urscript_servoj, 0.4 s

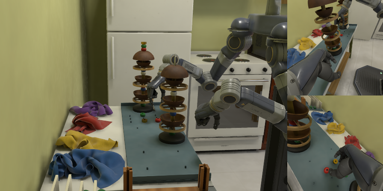R joints 48 38 -58 98 46 -79 1, 509 -153 121, -8 16 -98, 91 42 0, 27, tips 15 18 125, 15 76 125, 6 43 74, -10 41 66, -22 39 60. L joints 85 37 -71 108 81 -97 -22, 354 217 140, -29 -30 -91, -72 70 0, 19, tips 15 -23 125, 16 -71 125, 6 -43 74, -10 -40 66, -22 -39 60. Torso joints 621. Base. Camera 747 1347 601, -11 -95 -28, -99 11 1
servoj([0.8446, 0.6581, -1.0198, 1.7186, 0.8076, -1.3781, 0.0174]) # right
rq_move(183) # right
set_thumb([0.015, 0.018, 0.125]) # right
set_index([0.015, 0.076, 0.125]) # right
set_middle([0.006, 0.043, 0.074]) # right
set_ring([-0.010, 0.041, 0.066]) # right
set_little([-0.022, 0.039, 0.060]) # right
servoj([1.4828, 0.6490, -1.2423, 1.8833, 1.4126, -1.6904, -0.3899]) # left
rq_move(203) # left
set_thumb([0.015, -0.023, 0.125]) # left
set_index([0.016, -0.071, 0.125]) # left
set_middle([0.006, -0.043, 0.074]) # left
set_ring([-0.010, -0.040, 0.066]) # left
set_little([-0.022, -0.039, 0.060]) # left
set_torso([0.621])
set_base([0.000, 0.000, 0.0000])

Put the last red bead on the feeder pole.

servoj([0.9480, 0.5386, -1.0897, 1.6780, 0.7346, -1.2796, -0.0761]) # right
rq_move(184) # right
set_middle([0.006, 0.044, 0.074]) # right
set_ring([-0.010, 0.040, 0.066]) # right
set_little([-0.021, 0.039, 0.060]) # right
servoj([1.4822, 0.6490, -1.2427, 1.8821, 1.4121, -1.6898, -0.3905]) # left
rq_move(204) # left
set_index([0.015, -0.071, 0.125]) # left
set_little([-0.021, -0.039, 0.060]) # left
